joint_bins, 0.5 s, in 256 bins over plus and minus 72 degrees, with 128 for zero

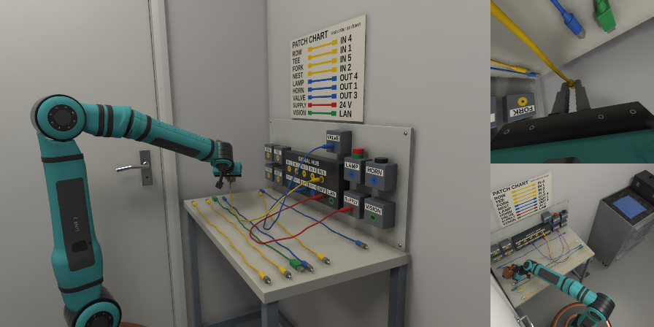R joints -11 -7 119 61 40 -83, 656 242 84, 46 66 -59, -82 58 1, 12. Camera 63 -1054 406, 45 88 -18, 89 -46 -3

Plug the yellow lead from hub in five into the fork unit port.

118 125 124 74 104 205 1
